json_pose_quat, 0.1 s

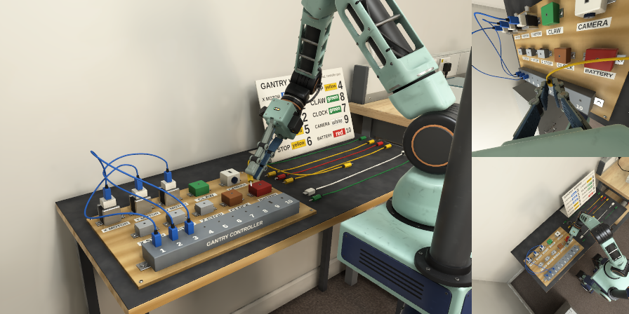R 422 106 112, -14 70 -70, 21 -67 -71, 13. Base. Camera -309 676 514, 76 -53 -37, -58 -82 -1
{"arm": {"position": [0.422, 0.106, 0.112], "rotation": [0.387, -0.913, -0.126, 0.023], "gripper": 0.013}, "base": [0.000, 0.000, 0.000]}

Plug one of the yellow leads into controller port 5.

{"arm": {"position": [0.411, 0.137, 0.116], "rotation": [0.366, -0.892, -0.262, -0.032], "gripper": 0.000}}
